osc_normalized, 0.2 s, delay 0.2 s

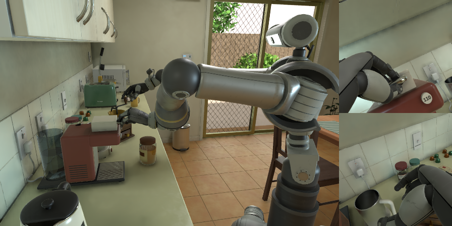R 791 19 1118, 19 76 -62, 97 -25 0, 35, tips 13 7 105, 12 72 105, 5 37 62, -8 34 55, -18 33 49. L 680 209 1075, 81 9 -58, -51 -37 -78, 0, tips 13 -41 102, 18 -53 107, 3 -40 103, -9 -53 102, -23 -42 91. Camera 172 880 1371, 40 -87 -30, -91 -42 1

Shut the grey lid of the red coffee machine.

[0.000, 0.000, 0.000, 0.000, 0.000, 0.000, 0.13, 0.000, 0.000, 0.000, 0.000, 0.000, 0.000, 0.000, 0.000, 0.000, 0.000, 0.000, 0.000, 0.000, 0.000, 0.000, -0.045, -0.005, 0.047, 0.000, 0.000, 0.000, 0.74, -0.003, 0.083, 0.014, 0.000, -0.031, -0.007, -0.006, -0.067, 0.002, -0.006, -0.047, 0.000, -0.006, -0.067, 0.006]
